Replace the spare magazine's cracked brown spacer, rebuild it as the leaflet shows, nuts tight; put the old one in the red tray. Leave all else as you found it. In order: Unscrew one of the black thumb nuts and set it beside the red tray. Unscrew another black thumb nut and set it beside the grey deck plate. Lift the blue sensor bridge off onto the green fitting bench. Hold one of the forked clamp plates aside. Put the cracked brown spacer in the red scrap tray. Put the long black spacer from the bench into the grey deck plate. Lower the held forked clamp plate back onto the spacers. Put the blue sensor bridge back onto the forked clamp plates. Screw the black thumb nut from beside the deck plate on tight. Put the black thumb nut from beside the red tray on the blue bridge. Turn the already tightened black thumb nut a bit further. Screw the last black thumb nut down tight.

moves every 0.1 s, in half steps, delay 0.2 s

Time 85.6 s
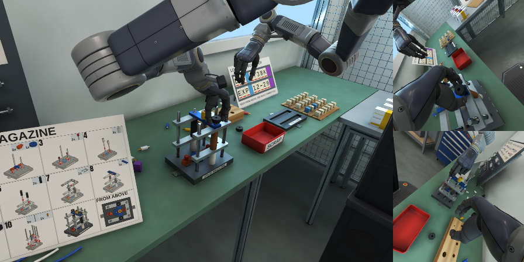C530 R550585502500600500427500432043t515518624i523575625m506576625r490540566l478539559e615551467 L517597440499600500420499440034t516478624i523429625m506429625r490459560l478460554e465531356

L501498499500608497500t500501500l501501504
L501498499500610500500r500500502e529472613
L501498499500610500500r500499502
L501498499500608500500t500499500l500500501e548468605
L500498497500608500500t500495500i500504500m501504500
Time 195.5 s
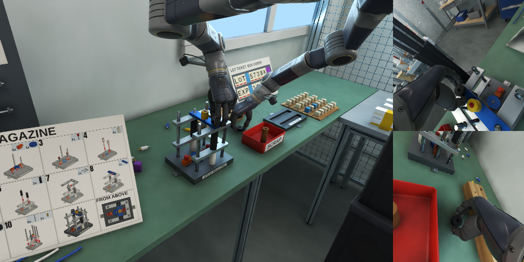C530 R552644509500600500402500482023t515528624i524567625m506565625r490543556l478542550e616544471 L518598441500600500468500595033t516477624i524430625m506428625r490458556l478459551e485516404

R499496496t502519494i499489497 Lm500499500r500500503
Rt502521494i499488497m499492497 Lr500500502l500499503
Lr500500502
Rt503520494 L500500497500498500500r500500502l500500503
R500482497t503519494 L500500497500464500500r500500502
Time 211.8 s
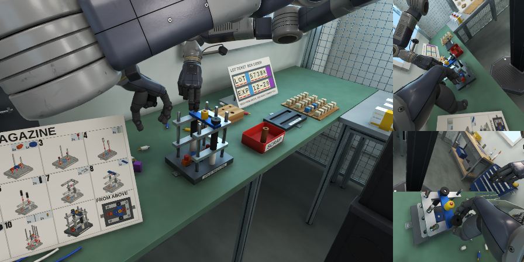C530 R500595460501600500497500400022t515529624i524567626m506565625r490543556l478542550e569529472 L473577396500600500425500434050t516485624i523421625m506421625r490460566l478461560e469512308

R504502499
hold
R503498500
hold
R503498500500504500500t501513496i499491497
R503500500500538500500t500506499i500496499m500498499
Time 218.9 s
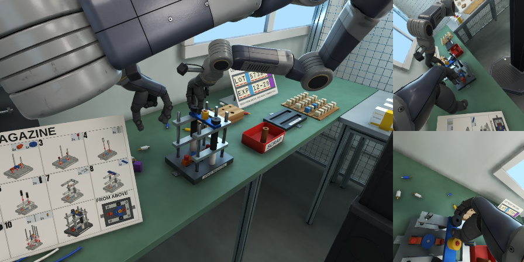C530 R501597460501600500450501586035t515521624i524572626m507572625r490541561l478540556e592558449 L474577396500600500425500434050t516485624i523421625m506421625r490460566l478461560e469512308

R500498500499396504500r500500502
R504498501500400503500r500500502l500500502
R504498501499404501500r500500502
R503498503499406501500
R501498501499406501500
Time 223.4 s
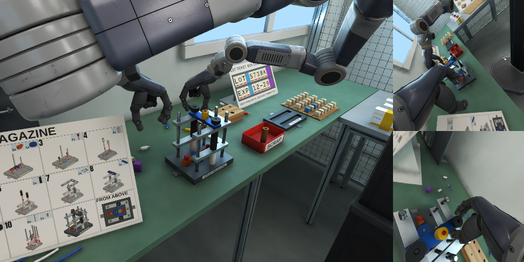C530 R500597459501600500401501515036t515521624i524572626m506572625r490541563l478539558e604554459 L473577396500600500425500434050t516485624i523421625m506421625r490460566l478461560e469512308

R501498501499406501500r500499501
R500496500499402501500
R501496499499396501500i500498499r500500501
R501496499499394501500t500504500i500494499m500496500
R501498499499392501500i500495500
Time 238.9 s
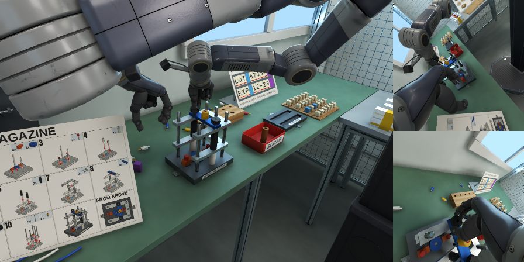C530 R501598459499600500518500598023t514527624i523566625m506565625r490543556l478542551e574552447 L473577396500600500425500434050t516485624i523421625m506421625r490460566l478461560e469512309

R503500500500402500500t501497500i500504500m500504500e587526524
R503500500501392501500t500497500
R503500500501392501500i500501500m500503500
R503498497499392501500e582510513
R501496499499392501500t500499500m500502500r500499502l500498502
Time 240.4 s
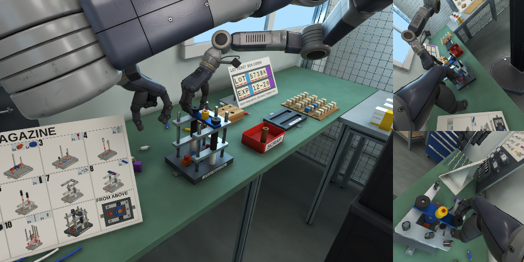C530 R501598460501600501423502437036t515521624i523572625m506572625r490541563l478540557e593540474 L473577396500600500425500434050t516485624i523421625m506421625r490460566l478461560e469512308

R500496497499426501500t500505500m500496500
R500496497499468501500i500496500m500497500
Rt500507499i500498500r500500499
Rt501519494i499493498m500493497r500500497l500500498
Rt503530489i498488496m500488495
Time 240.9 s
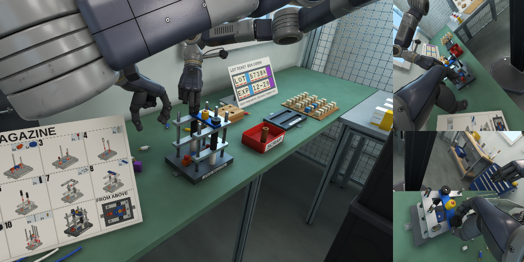C530 R500598459501600499496500400027t516525625i523568625m506567625r490540566l479539559e570530472 L473578396500600500425500434050t516485624i523421625m506421625r490460566l478461560e469512308

Rt503526491i499489497m500490496r500500497l501500497
R503498497503514500500t502523492i499489497m500489496r500500497e514500509
R504498499503556500500t502521493m500490497l501501498
R506498500500592500500t502519494i498490498m500492497r499500497l500500498
R506498500500606500500t502517495i499493498m500494498l500500498e609550509
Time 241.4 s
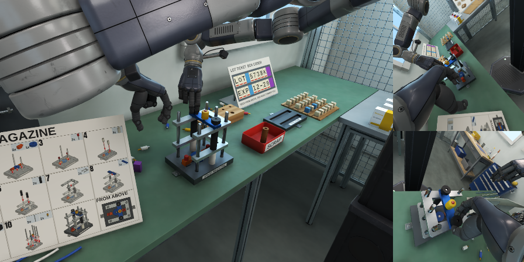C530 R500598460501600500492500400023t515528624i524567625m506566624r491540562l479539556e571530472 L473577396500600500425500434050t516485624i523421625m506421625r490460566l478461560e469512308

R504498499500606500500t502514497i499494499m499495499r500500497l500500498
R504498499500600500500t503511497i499495499m499495499r500501497l500501498
R503498497500592500500t503509498i499496499l500501498
R501500499500586500500t504507498i499496499m500496499l500501498
R501500499501586499500t503506499r500501499
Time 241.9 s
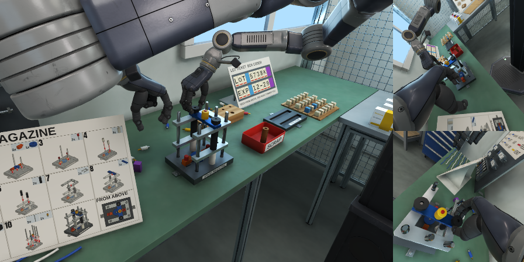C530 R501598460501600500415501447024t514528624i524567625m506567625r490540559l479540553e598542473 L474577396500600500425500434050t516485624i523421625m506421625r490460566l478461560e469512308

R501500499501588499500i500497499m500497499l500501499
R501500499501594499500t503508498r500502499
R504500499501598499500t503509498e474538436
R504500499503604497500t503510498i499496500m500496499
R503502500503608497500t503511497i499494499m500495498e428504472
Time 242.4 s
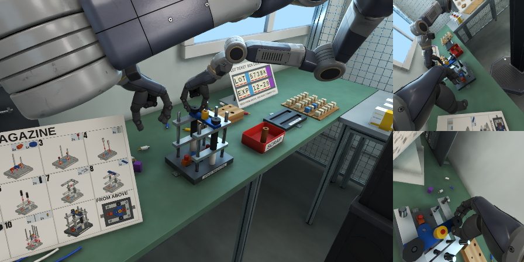C530 R500598459500600499404501529025t515527625i524567625m506566625r490542557l478542551e604554458 L473577396500600500425500434050t516485624i523421625m506421625r490460566l478461560e469512308

R503502500503610497500t503512497i499493499m500494498
R503502500503610497500t503511497i499494498m500495498
R503502500503610497500t503510498i499495499m500497499
R503500500501602496500t502507498i499497499e400464480
R504500499500560497500t501503499i500499500m500499500
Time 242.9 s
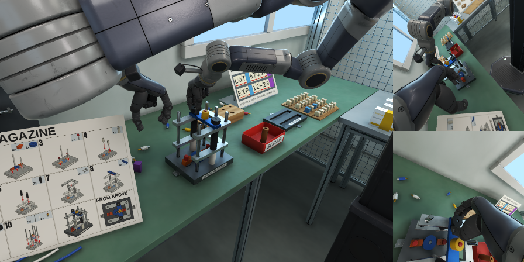C530 R500598459499600499475500597024t515527624i524566625m506565624r490543556l478542551e585555450 L473577396500600500425500434050t516485624i523421625m506421625r490460566l478461560e469512309

R503500500500510497500t500499500i500501500m500501500
R504500501500454497500t501498500i500502500m500502500
R506500500500412500500t501497500i500504500m500504500
R506500500499394501500t500496500i500505500m500504500e596528521
R504498499500392500500t499496500m500504500r500498503l501498502
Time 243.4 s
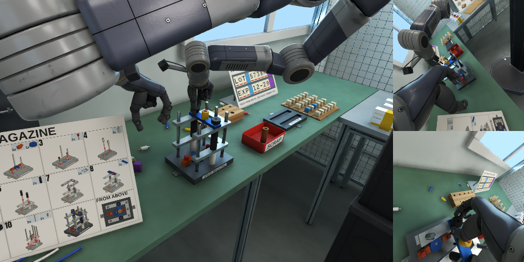C530 R500598460500600500506500600027t515525624i524567625m505567625r490543556l478542551e576553448 L473578396500600500425500434050t516485624i523421625m506421625r490460566l478461560e469512309

R501498499501392501500t499498500r500497504l501497503e586512514
R501498499500392503500m501502501r500498507l500498505
R504500499499394501500l500499504e554484542
R503500500500396503500r500500504
R503500503500402500500l501500502
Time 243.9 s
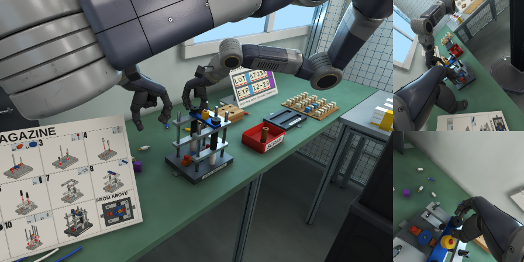C530 R500598459501600500418501558035t515522624i524572625m506572625r490540560l479539554e600557453 L473577396500600500425500434050t516485624i523421625m506421625r490460566l478461560e469512308

R504500504500406500500r500500502
R504500504499410501500r500500502l500500502
R503500503497410500500
R503498500497408500500
R500496500499402501500l500500501
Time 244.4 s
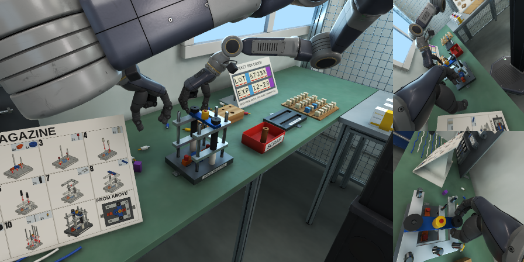C530 R501598459501600501405501469036t515521624i524572625m507573626r490540565l479539558e602545471 L473577396500600500425500434050t516485624i523421625m506421625r490460566l478461560e469512308

R500498500499394501500t500505500i500496500m500494500
R501498499499392501500e380444494
R500496497499402501500t500505500i500496500
R501494499499442501500t501500500i500501500m500499499
R504496499500482500500t501509498i499496499m500495498r500500499l501500499
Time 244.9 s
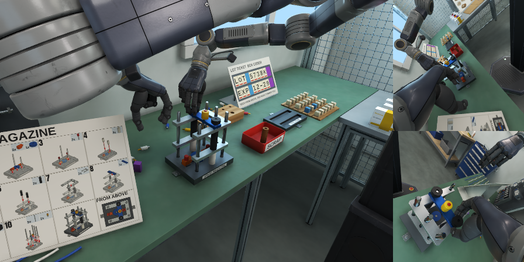C530 R501599460501600500461501408032t515523624i524571625m507570626r490540566l478539559e579532475 L473577396500600500425500434050t516485624i523421625m506421625r490460566l478461560e469512308

Rt501519494i499492498m499491496r500500497l501500497
hold
R504500499500510500500t502523493i499491498m499489496r500500497
R504500499501550499500t503527490i499488497m500486495r500500497l501501497
R504498499501590499500t504532487i498486495m500484493e601542524
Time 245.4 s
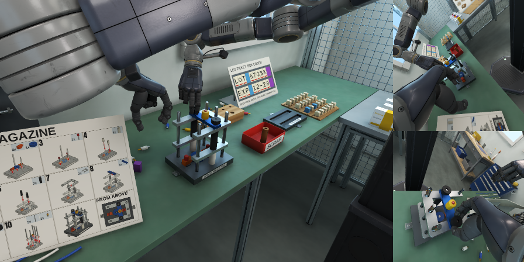C530 R500598460500600500496500400024t515527624i523567625m506566625r490540564l479539557e570528472 L474577396500600500425500434050t516485624i523421625m506421625r490460566l478461560e469512308

R506498500501606501500t505534486i498485495m500484493r500500497
R506498500500608500500t506537483i497484494m499482492r500500497l500500498
R504498499500602500500l500500498e582554473
R503498500500594500500t508535485r499501497l500500498
R500496500501564501500t509533485i498485495m501483492l500501498
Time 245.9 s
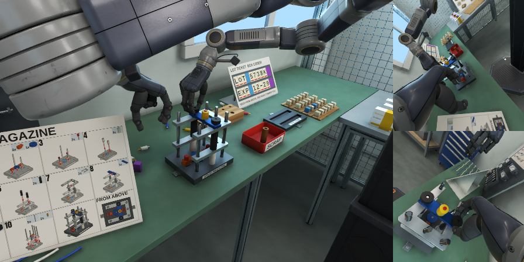C530 R501598459501600500427501431022t512529623i524566624m506566624r491540560l479540554e593539475 L473577396500600500425500434050t516485624i523421625m506421625r490460566l478461560e469512308

R500496500501526501500
Rt511531487i498486496m500484493r500501499l500501499
Rt511530488i497487496m499485493r500502499
R501496499500502500500t511528489i497488496m499486494l500501500
R503498500500528500500t511527489
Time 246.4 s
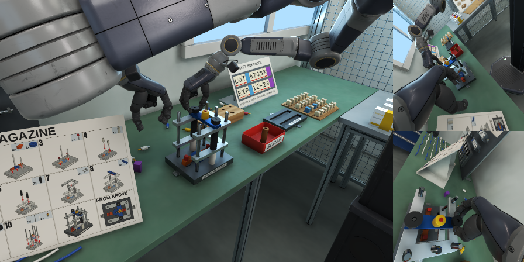C530 R501598459501600500404501472021t511529623i524565624m507565624r490541557l479541551e602546469 L473577396500600500425500434050t516485624i523421625m506421625r490460566l478461560e469512308

R503498500501566499500i498488496
R503496500500572500500t511527490
R503496500501542501500
R501496499501514501500t513528489
hold
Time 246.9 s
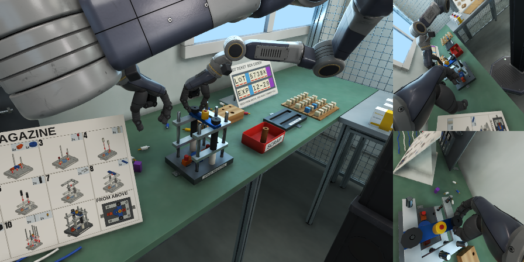C530 R501598459500600499400500507022t511529623i524566624m507565624r490543556l478542551e605552462 L473577396500600500425500434050t516485624i523421625m506421625r490460566l478461560e469512308

hold
R501498499500546497500t515527489
R503498497500590497500
R501498496501604499500e456522448
R501500496501600499500
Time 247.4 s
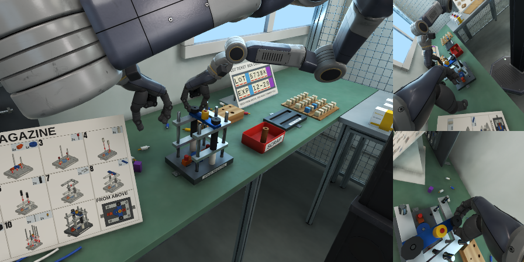C530 R501598460501600500403501526021t511529623i524565624m507564624r490543556l478542551e604555458 L473577396500600500425500434050t516485624i523421625m506421625r490460566l478461560e469512308

R503498497501564501500t518528489
R503498497501524501500
Rt521527489
hold
Rt514521493i498492497m498490496
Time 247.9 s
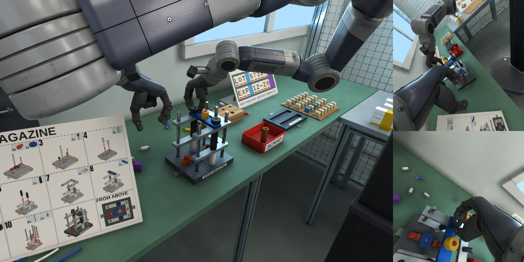C530 R500598460500600500439499580020t508529623i524565624m507565624r490543556l478542551e595558449 L473578396500600500425500434050t516485624i523421625m506421625r490460566l478461560e469512309

Rt506507499i499497499m499496499
R501498499499502499500t500499500i500501500m500501500
Rt501498500i500502500m501502500
Rt502497500i500504500m501503500
Rt502496500i500505500m500504500
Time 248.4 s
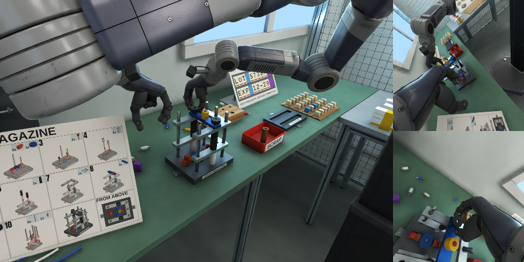C530 R500598460500600500439500580022t506528623i524565624m507566624r490543556l478542551e595558450 L473577396500600500425500434050t516485624i523421625m506421625r490460566l478461560e469512308

Rt505491501i500509501m500508500r500499502l501498502
Rt507492501i500506501m499506500r500498506l501497503
R504496501500502500500t506495501i499503501r500499504l500499504
R504482499t505497501m499501501r500499503l500499503
R507462499t504494501i500504500m500504501r500500502
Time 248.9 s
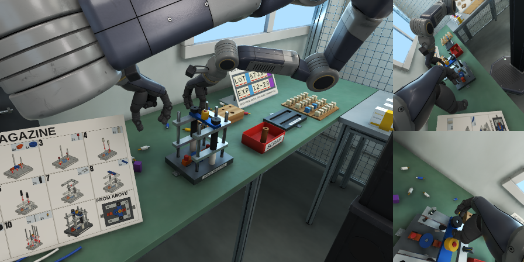C530 R500598460500600500440500580039t512521624i524574625m507574625r490541560l479539554e594558450 L473577396500600500425500434050t516485624i523421625m506421625r490460566l478461560e469512308

R525440509501494501500t502495500i500505500m500505500l500500502e511496514
R548430518500488500500t500496500m500504500r500500502l500500502
R573442524500482500500t499499500r500500502
R591460528500478500500r500500502l501500502
R601476533500478500500r500500502e572534402
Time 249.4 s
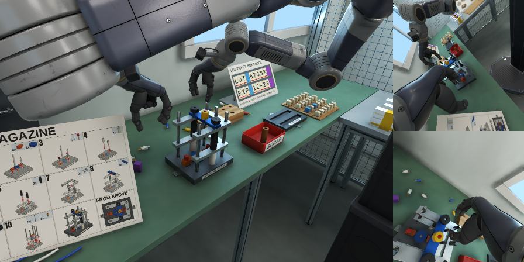C530 R507584462500600500436500577050t516514624i524579625m506579625r490541563l478539557e598558451 L473578396500600500425500434050t516485624i523421625m506421625r490460566l478461560e469512308

R603488534500478500500l501500502e543536352
R603492534501478499500r500499501e508522339
R603492534501478499500r500499501l500500501
R601492536501476499500
R603494537501476499500
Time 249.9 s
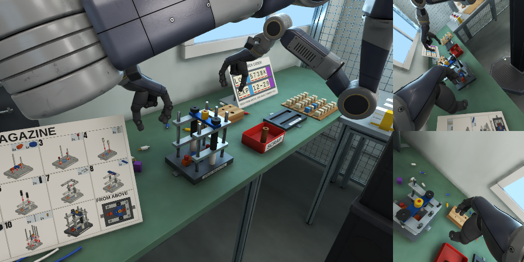C530 R535579471500600499421500562050t515514625i524579625m506579625r490540565l479539559e612566420 L474577396500600500425500434050t516485624i523421625m506421625r490460566l478461560e469512308

R601494536501478499500
R594494531501480499500
R573494524501484499500
R548496515501490499500
R525498506499494499500
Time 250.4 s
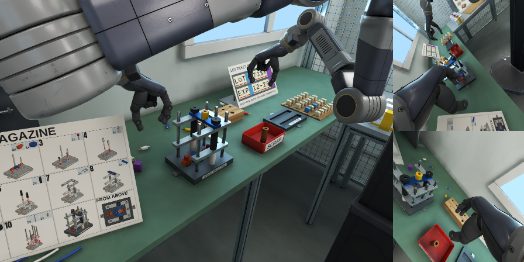C530 R561577480500600500411500545050t515514625i524579625m506579625r490540566l479539560e605565408 L473577396500600500425500434050t516485624i523421625m506421625r490460566l478461560e469512309

R508500500499498499500
hold
hold
hold
hold
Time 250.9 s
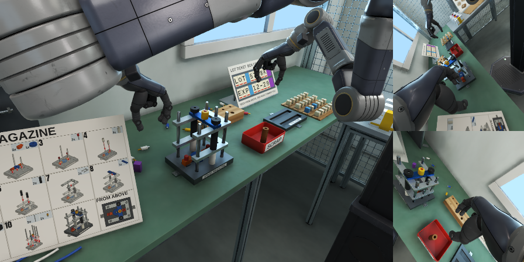C530 R565577481500600500409500541050t515514625i524579625m506579625r490540566l479539560e606565410 L473577396500600500425500434050t516485624i523421625m506421625r490460566l478461560e469512309

R503500500
R501500501
hold
R503500500
hold
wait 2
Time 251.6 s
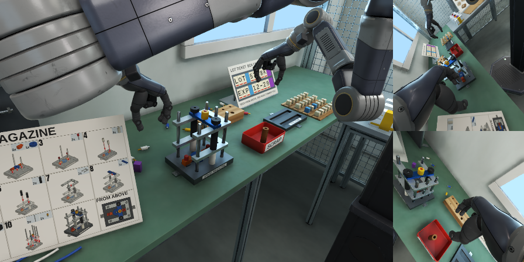C530 R565577482501600500409500541050t515514625i524579625m506579625r490540566l479539560e606565411 L473577396500600500425500434050t516485624i523421625m506421625r490460566l478461560e469512309

hold
hold
hold
hold
hold
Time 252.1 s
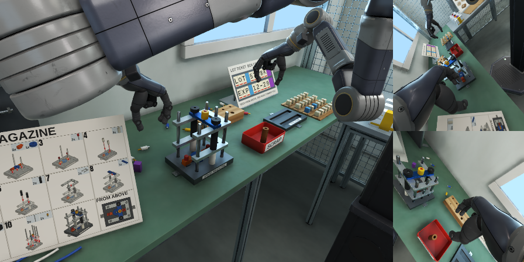C530 R565577482500600500409500541050t515514625i524579625m506579625r490540566l479539560e606565411 L473577396500600500425500434050t516485624i523421625m506421625r490460566l478461560e469512309

done
